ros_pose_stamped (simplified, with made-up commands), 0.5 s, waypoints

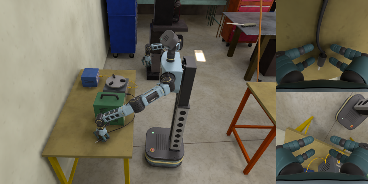R 262 -448 158, 6 4 -100, -55 84 0, 34, tips 19 -25 109, 19 25 110, -19 25 109, -19 -26 110. L 564 448 -3, 3 7 -100, -85 53 1, 35, tips 19 25 110, 19 -26 110, -19 -25 109, -19 25 109. Base. Camera 199 1383 1268, 6 -78 -63, -100 -9 1
right_pose: {position: {x: 0.2617, y: -0.4479, z: 0.1583}, orientation: {x: -0.286, y: 0.958, z: 0.010, w: 0.034}}
right_gripper: {position: 0.0341}
right_thumb: {thumb_x: 0.0186, thumb_y: -0.0249, thumb_z: 0.1093}
right_index: {index_x: 0.0186, index_y: 0.0254, index_z: 0.1102}
right_middle: {middle_x: -0.0186, middle_y: 0.0251, middle_z: 0.1094}
right_ring: {ring_x: -0.0186, ring_y: -0.0257, ring_z: 0.1100}
left_pose: {position: {x: 0.5640, y: 0.4485, z: -0.0034}, orientation: {x: -0.485, y: 0.874, z: 0.021, w: 0.031}}
left_gripper: {position: 0.0347}
left_thumb: {thumb_x: 0.0186, thumb_y: 0.0253, thumb_z: 0.1097}
left_index: {index_x: 0.0186, index_y: -0.0256, index_z: 0.1099}
left_middle: {middle_x: -0.0186, middle_y: -0.0249, middle_z: 0.1091}
left_ring: {ring_x: -0.0186, ring_y: 0.0250, ring_z: 0.1093}
base: {forward: 0.0000, left: 0.0000, turn_left: 0.000}

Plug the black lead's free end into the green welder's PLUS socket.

right_pose: {position: {x: 0.2617, y: -0.4479, z: 0.1583}, orientation: {x: -0.286, y: 0.958, z: 0.010, w: 0.033}}
right_gripper: {position: 0.0338}
right_thumb: {thumb_x: 0.0186, thumb_y: -0.0250, thumb_z: 0.1091}
right_index: {index_x: 0.0186, index_y: 0.0253, index_z: 0.1103}
right_middle: {middle_x: -0.0186, middle_y: 0.0256, middle_z: 0.1095}
right_ring: {ring_x: -0.0186, ring_y: -0.0258, ring_z: 0.1101}
left_pose: {position: {x: 0.5641, y: 0.4483, z: -0.0085}, orientation: {x: -0.485, y: 0.874, z: 0.021, w: 0.032}}
left_gripper: {position: 0.0266}
left_thumb: {thumb_x: 0.0186, thumb_y: 0.0213, thumb_z: 0.1087}
left_index: {index_x: 0.0186, index_y: -0.0217, index_z: 0.1090}
left_middle: {middle_x: -0.0186, middle_y: -0.0199, middle_z: 0.1091}
left_ring: {ring_x: -0.0186, ring_y: 0.0201, ring_z: 0.1093}
